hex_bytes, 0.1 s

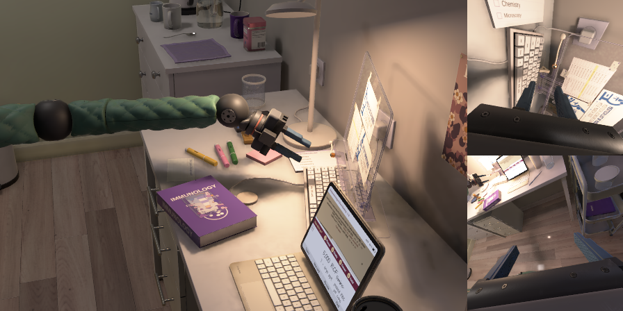R -516 622 408, 62 65 44, 37 25 -89, 110. L 174 746 1372, 87 44 -23, 44 -89 -5, 38. Camera 860, 0 48 87, 100 0 0

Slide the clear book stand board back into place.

80080080080080080000082E82D8CF75F7F1820A75
